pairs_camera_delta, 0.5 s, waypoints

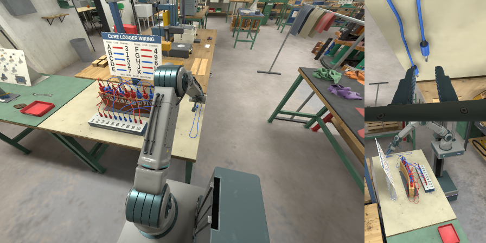R 118 -147 986, 15 7 99, -97 -17 16, 28. Base. Head -77 47. Camera 680, 0 -68 -73

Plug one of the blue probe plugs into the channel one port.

position x=+0 y=+27 z=+31 rotation rx=+0.0 ry=-0.3 rz=-0.4 | base forward=+0 left=+0 turn_left=+0.0
